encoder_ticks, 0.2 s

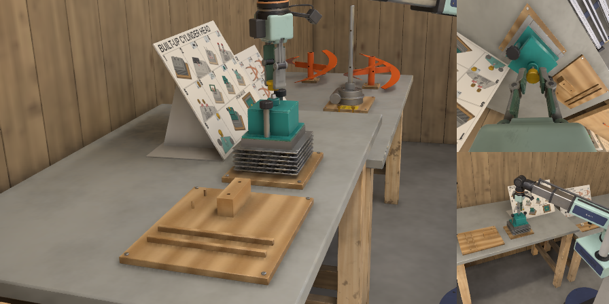R joints -41 101 117 117 0 -101 -4, 562 447 184, -1 -1 -100, -71 70 0, 23. Torso joints 604. Base. Camera 209 1633 446, 34 -88 -32, -94 -35 -4
1580,3194,117,117,2046,895,1997,23,604,0,0,2048

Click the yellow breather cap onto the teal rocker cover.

1581,3184,115,115,2049,912,1996,0,604,0,0,2048
